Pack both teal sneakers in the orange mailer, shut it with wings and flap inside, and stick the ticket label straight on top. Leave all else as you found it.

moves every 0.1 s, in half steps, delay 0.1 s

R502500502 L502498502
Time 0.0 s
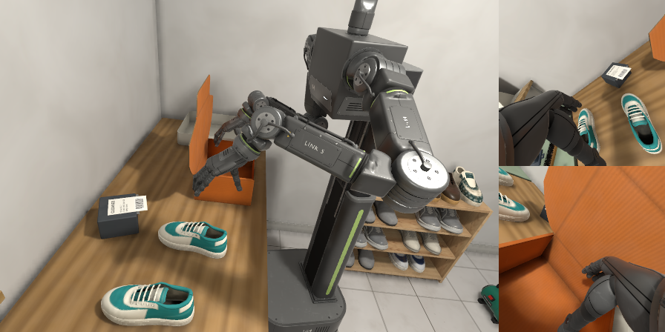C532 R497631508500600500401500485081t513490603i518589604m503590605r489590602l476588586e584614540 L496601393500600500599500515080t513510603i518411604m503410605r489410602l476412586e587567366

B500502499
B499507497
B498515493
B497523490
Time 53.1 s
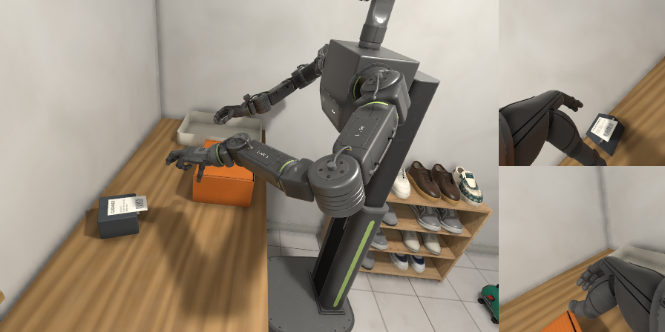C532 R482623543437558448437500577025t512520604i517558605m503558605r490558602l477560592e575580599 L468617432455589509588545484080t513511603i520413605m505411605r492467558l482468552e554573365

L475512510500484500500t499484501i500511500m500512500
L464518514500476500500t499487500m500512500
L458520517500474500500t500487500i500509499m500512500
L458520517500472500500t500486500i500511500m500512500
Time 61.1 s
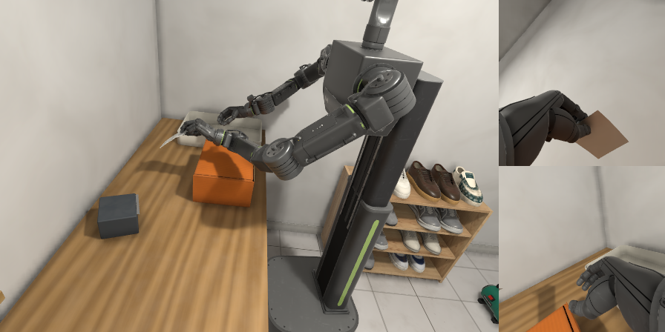C532 R489624545437558448437500577025t512520604i517558605m503558605r490558602l477560592e581579601 L457617495409541501541591499000t513465604i520457606m506456605r491464547l482465543e541597429

B441493499
B440493500
B443493500
B449494500
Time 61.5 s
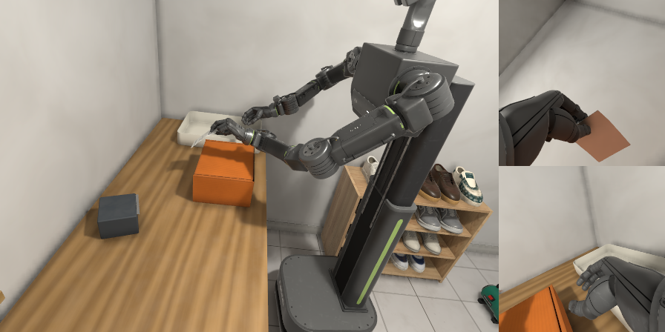C532 R515623550436557448437500578025t512520604i517558605m503558605r490558602l477560592e605579605 L485615500409540501540591499000t513465604i520457606m506456605r491464547l482465543e564597434

Lt503488496i499506498 B459495500
B472496500
B487498499
hold
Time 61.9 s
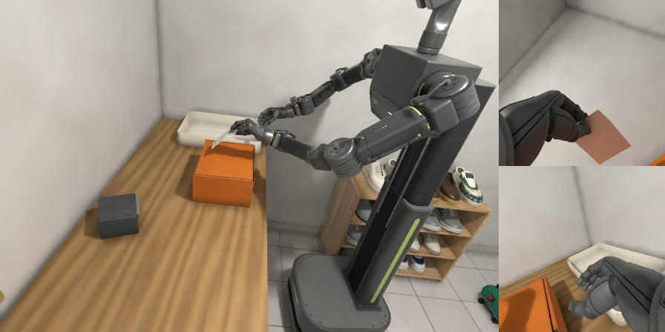C532 R531623553436557448437500578025t512520604i517558605m503558605r490558602l477560592e623580608 L500615503409540501540591499000t513465604i521457606m506455605r491464547l482465543e582597437

hold
hold
hold
hold
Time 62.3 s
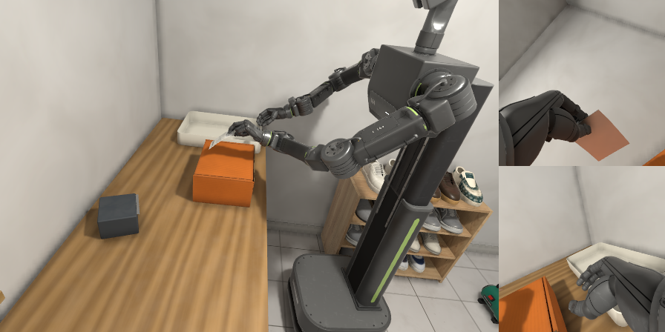C532 R529624553437558449437500578025t512520604i517558605m503558605r490558602l477560592e624580608 L498616502409541501541591499000t513465604i521457606m506455605r491464547l482465543e583597437

hold
hold
hold
hold
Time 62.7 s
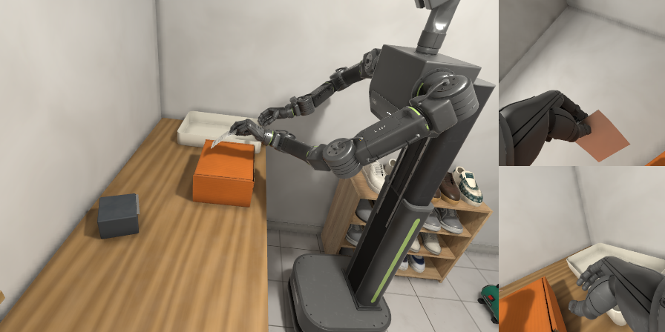C532 R530623553436558449437500578025t512520604i517558605m503558605r490558602l477560592e624580608 L499616503409541501541591499000t513465604i521457606m506455605r491464547l482465543e583597437

hold
hold
hold
Rt508504500i501507501m500502501
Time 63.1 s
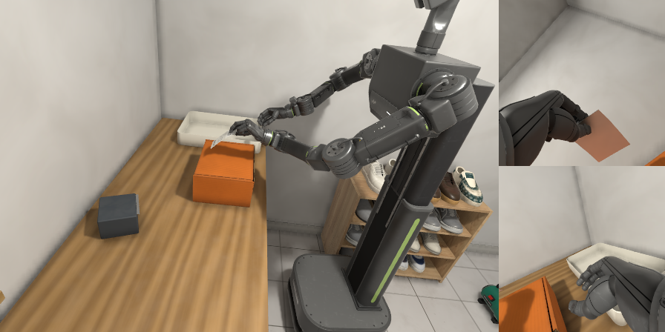C532 R530623553436558449437500578025t512520604i517558605m503558605r490558602l477560592e624579608 L499616503409541501541591499000t513465604i521457606m506455605r491464547l482465543e583597437

Rt530518495i502523499m500514504r499509501l499502500
Rt542534483i503544490m500536501r498527501l496513499
Rt535547470i504550479m500560485r496550490l492527493
Rt507551462m501551481r497548483l492533486
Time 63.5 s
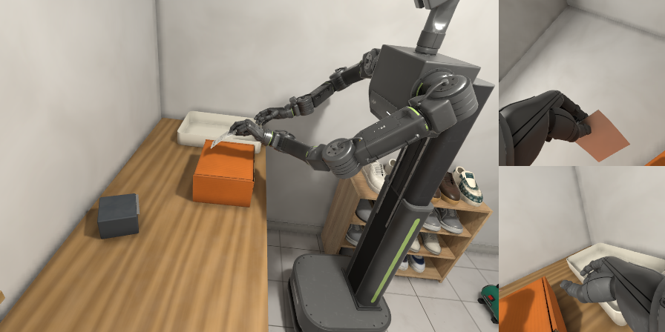C532 R530624553437558449437500578032t549542596i520591602m503583609r489576604l475568592e624580608 L499616503409541501541591499000t513465604i521457606m506455605r491464547l482465543e583597437

Rt493536472m501529485l494526485
Rt490520483i501508493m501510492l497515489
Rt497506495i501505495m500507493r499507493l499507494
Rt497503498r499505495l499504495 L502500498
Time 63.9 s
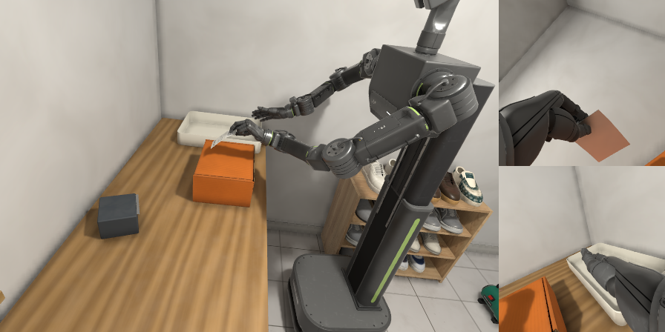C532 R530624553437558449437500578023t550585563i522619584m504624591r486616587l467599576e624580608 L499616503409541501541591499000t513465604i521457606m506455605r491464547l482465543e583597437

R491502493509486505500t497501500r499504496 L503514495506500501500
R478508489521468507500t497501500m500501499r500502498l500502497 L505534493514500500500
R467512485532452511500r500502499 L505546493518500499500
R463514481536446513500l500501499 L505548493516500500500
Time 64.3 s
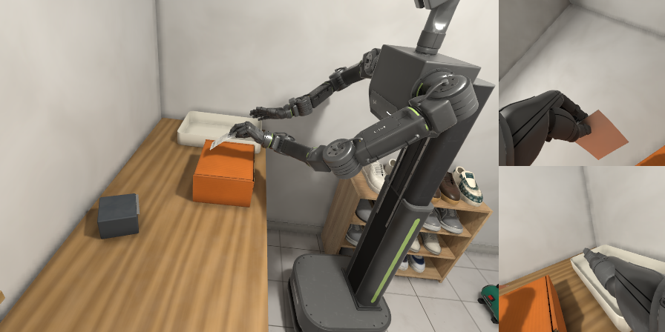C532 R528624552440559446430494571025t547587562i523620582m504629585r485621582l467602572e623580608 L499619502409541503541591503000t513465604i521457606m506455605r491464547l482465543e584598438

R461514482539442514500 L505542495512500500500
R460516480539442514500r500500499 L503532495
R460514480539442514500r500501498 L504526497
R460514480539442514500 L504522497
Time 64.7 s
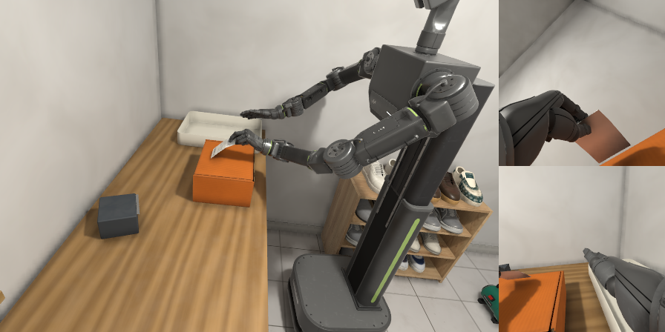C532 R522627549453567443413476543025t547587562i523620581m504629586r485622583l467603571e619579607 L500625502409540506541591509000t513465604i521457606m506455605r491464547l482465543e586600441

R460514480539442514500r500501499 L504520499500500498500
R459514480539442514500 L506520497499500496500
R458514478538442512500 L508520499501500494500
R460514478538442512500r500502498 L510520497501500492500
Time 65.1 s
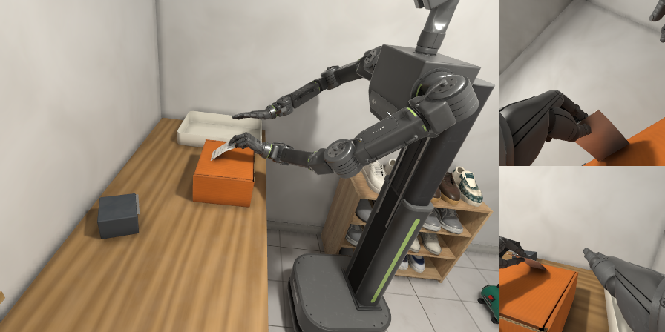C532 R516630545466576444407463508025t547587562i523620581m504629586r485622582l467603571e612579606 L500629502409541506542590508000t513465604i521457606m506455605r491464547l482465543e587600443

R460512478539442514500 L510518497501500492500
R460512480539442514500 L512518496499500492500
R460512480539442514500 L512518498499500492500
R460514480539442514500e425486459 L510518498500500490500t504489495i497507497
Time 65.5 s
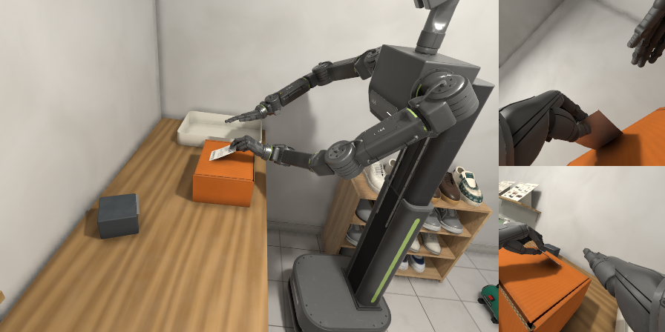C532 R509633542476584452414459470025t547587562i523620581m504629586r485622582l467603571e600574603 L501633502411545506546589509000t513465604i521457606m506455605r491464547l482465543e588601443

R462514477538442512500e428494452 L510518498500500488500
R462514475540442512500 L508516499500500486500
R462514475540442512500 L508516499500500484500
R462514477539444514500 L508514497500500484500
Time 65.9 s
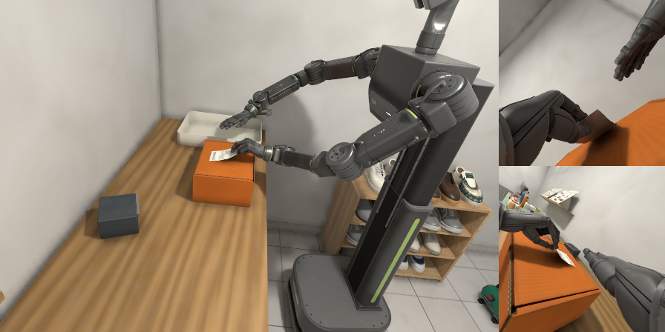C532 R503636539483592464432463436025t547587562i523620581m504629586r485622582l467603571e588572596 L502636502414551506552585509000t514465604i520457606m506456605r491464547l482465543e589602443

R473510482530458510500 L508510499500500488500
hold
R495500495509490503500
hold
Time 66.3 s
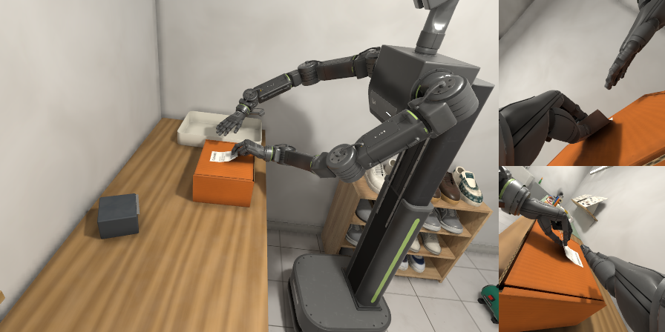C532 R498638537485596475450471418025t547587562i523620581m504629586r485622582l467603571e579572588 L503638502418557506557582509000t514465604i520457606m506456605r491464547l482465543e589603442

hold
hold
R500514458 Lt502490497i499506498m499504498
R496530418 L502496498t501496499i500502499m499502499
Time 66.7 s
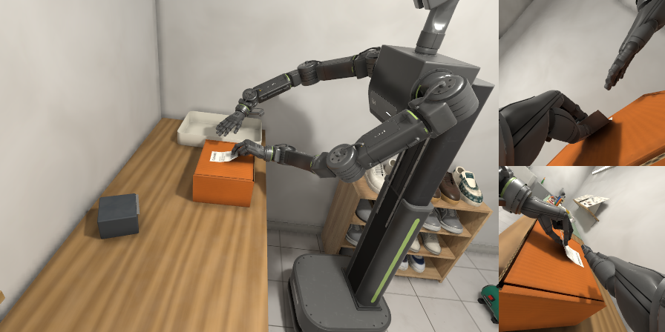C532 R498638537485596475451471418025t547587562i523620581m504629586r485622582l467603571e579572587 L503638502418557505557582509000t514465604i520457606m506456605r491464547l482465543e589603442

R495544385 L502494498t500501500i500499500m500499500
R492548382498500500500
R496552406 L502494498t500502500i500498500m501498500
R499556439 L502494498500500498500t500503500i499497500m500497500
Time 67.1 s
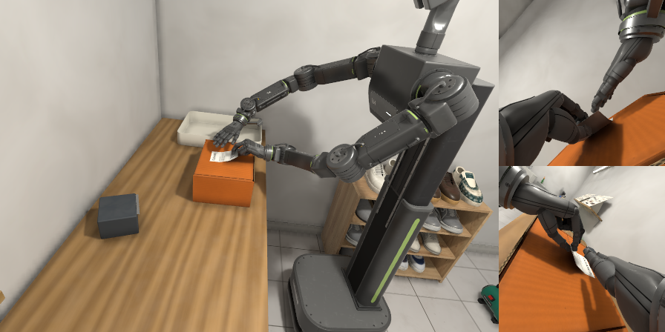C532 R497645521485596475451471418025t547587562i523620581m504629586r485622582l467603571e574576579 L503638502418557506557582508000t513466604i520456606m506455605r491464547l482465543e589603441

R501556469 L502494498500500484500t500505500i499495500m500495500
R504554487t499500500 L498496498499500470500t500512500i501485500m500490500r500502502l501502502e489490481
R505538495 L498496498500500458500t500513499i501483500r500502505l500501504
Rt500500501r499500500 L498496498501500451500t500511499i500491500m499494501r500501504
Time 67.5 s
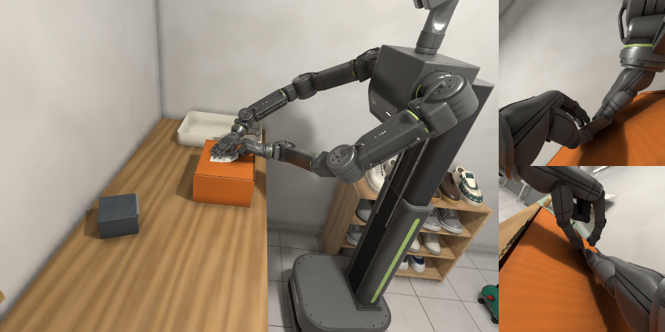C532 R496654515485595473451470418025t544588562i523621580m504631583r486623581l467603571e573582569 L503638502424565505565576508016t513476605i520448605m506447605r491465548l482466544e589602440

Rt501499501i499499501r499499501 L498496498500502449500i500498500r500500503l500500502
R502510500504500499500t501499501 L496496501500502449500i500502500r500500502l500500503
R502508500t504498501i499498503 L496496501500502449500
Rt502499501m499496504r499497503 L496496501500502449500t500501500i500501500r500500502
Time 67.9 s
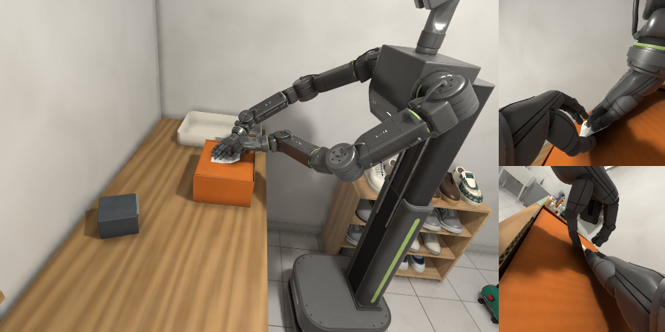C532 R497655515484595472452468418026t544588562i523622579m505632582r486624579l467603571e574585568 L502638502444582505582556509026t513482604i520443605m505443606r492466552l482467548e586600438

Rt503499501i498497503m498496505r499498502 L496496501500502447500t500499500e469468511
Ri499498502m498495506r499497503 L496500499498500450500t500495501r500500502l501500501
Ri499498502r499497503 L506498499500500458500
Rt503499500i499497504m499494507r499497503 L520496499499502470500r500500502
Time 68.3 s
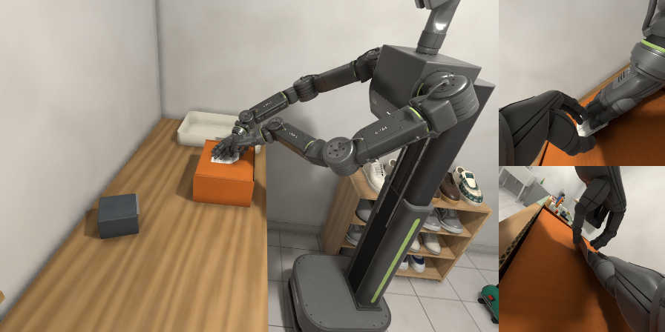C532 R497655515483595473452468418026t546588562i523622580m504631583r485623580l467603571e574585568 L502639502468595505595531508025t513481604i520443605m505443606r492466554l482467549e582596439

Rr499497502 L532494499501502478500t500498500r500500501l500501501
Rm499493507r499496502 L536496497499500482500
Rt503498501m498493508r499498501 L538496496499500482500
R504508499t499500500m499492508r499498500 L540494494500500486500t500499500
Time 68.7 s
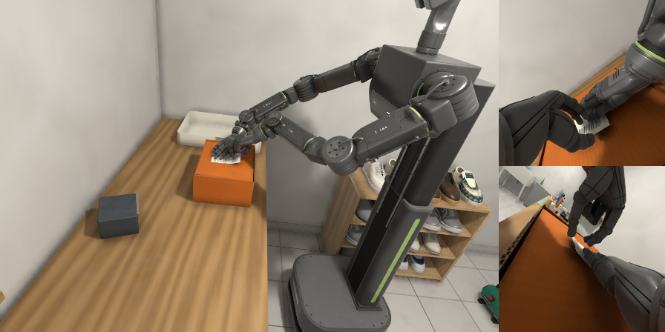C532 R497655515483595472452468418027t548587562i522622580m504631583r485623580l467603571e574585568 L507638502481598505598519508022t513479605i520443605m505443606r492466555l482467550e581595438

R519508495r499498500 L552476480500500502500
R537508490m499491509r499497501 L565458460501502518500e523520424
R555508488m500492509r500497502 L568446431500508526500e528516391
R565506488m502492509r501498503 L562446405498514525500e532506368
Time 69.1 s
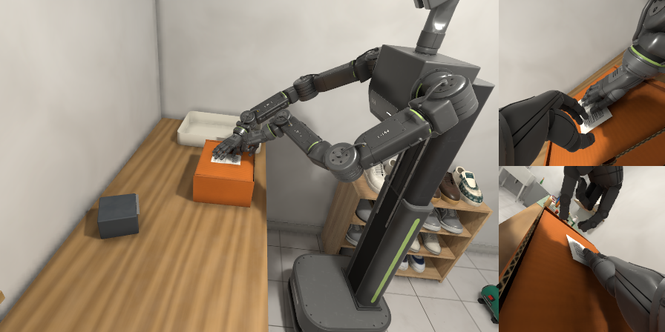C532 R499655514483595473451468419027t547587562i520622580m500631582r483622578l467603571e575585570 L515634499479598505598520507022t513478605i520443605m505443606r492466555l482468550e584598433

R571508491i502496504m503492509r502498504 L553448387497520521500e535492357
R570508495m503491510 L546452378496522517500e540480352
R570508497i503495506m504491510r502498504 L541452374496524515500e546466351
R567510502i503494506m504490510 L540454375496524513500e555454354
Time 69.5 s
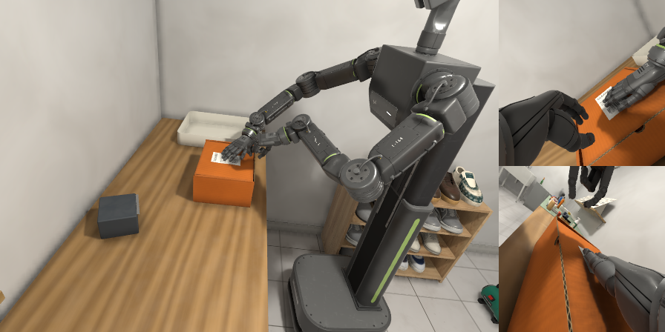C532 R508655513483595473451468419026t547587562i521621580m499630583r484622580l467603571e578583578 L523626482469595507595532497022t513478605i520443605m505443606r492466555l482468550e589598411

R555508516m505490511r502497504 L540454375496524513500e561444359
R541508532i502495505m505490510 L540454375496524513500e570432364
R517508542i502495505m506490510r501497504 L540454375496524513500e579422369
R491508546i502496504m505490510r501497504 L536456381498522512500e583416382
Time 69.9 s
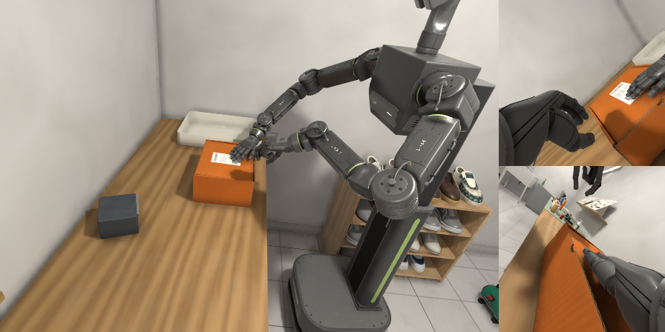C532 R516655515483595473451468419025t547587562i523620582m503630585r486622581l467603571e582581584 L529619462463592509591538484022t513478605i520443605m505443606r492466555l482468550e598590388

R463508536i500496504r500497504 L527466415497516509500
R441508525r499498503 L515480453
R426508517i498496504m499490510
R419508510m497491509r498498502
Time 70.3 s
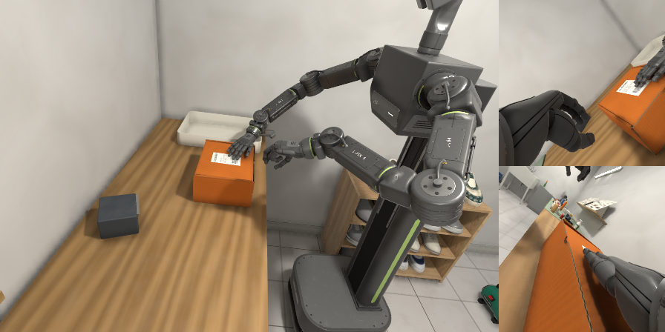C532 R511655519483595473453468418024t547587562i526619583m511628586r487622582l467603571e582583583 L534614449460591512588542476022t513478605i520443605m505443606r492466555l482468550e609579373

R416508507i497496504m495491509
R422504506m493491509
R443482509i496497504m492491509r498498502
R466458513i496497504m491492509r498498502
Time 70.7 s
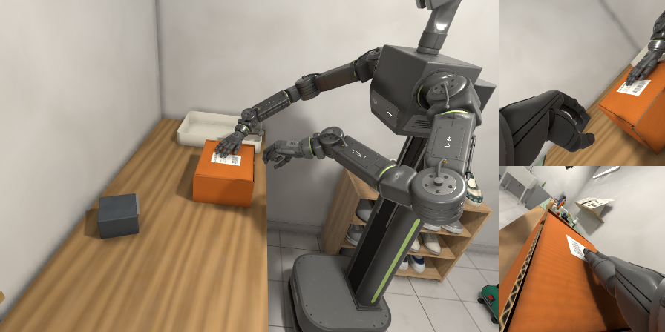C532 R498654520483594472453467418023t547587562i525618583m512628586r486621582l467603571e576585573 L533614449460591511588542476022t513478605i520443605m505443606r492466555l482468550e610579373

R487434522i496498502m491492508r498499501 L500500500
R503418534i499503497m493495505r500501499
R527416557i501504495m497504496r501502498
R545426580i501504496m501507494
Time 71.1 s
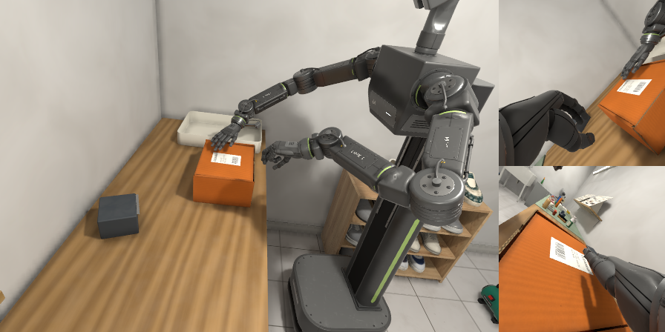C532 R495645524484595474452470418019t547587562i521618584m502620595r484620583l467603571e574578576 L532614448460591511588542476022t513478605i520443605m505443606r492466555l482468550e610578372

R558436598i501502498m502507493
R563444608m502505495
R566446611
R566448613
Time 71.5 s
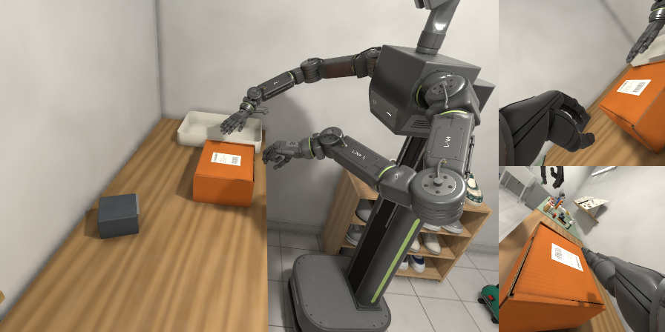C532 R504635539484595475451470418025t547587562i522621581m504628587r485622582l467603571e582570591 L533614448460591511588542476022t513478605i520443605m505443606r492466555l482468550e610578372

R566448613m500501498
R563450608m500501498
R546462578m500501499
Rm500500501
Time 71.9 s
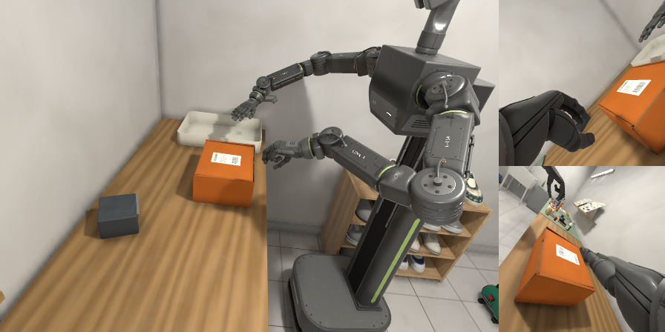C532 R513627556484595475451470418026t547587562i522621581m504630585r485622582l467603571e594563604 L533614449460591511588542476022t513478605i520443605m505443606r492466555l482468550e610578372

R511490517
R505496503m500499500
Rm500499500
hold
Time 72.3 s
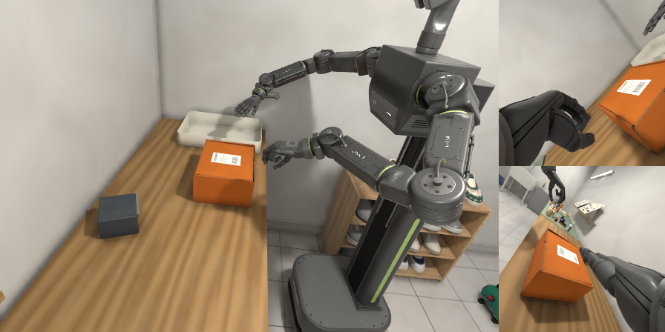C532 R515625560485595474451470418025t547587562i522621581m504629586r485622582l467603571e598561606 L533614448460591511588542476022t513478605i520443605m505443606r492466555l482468550e610578373

hold
hold
hold
hold
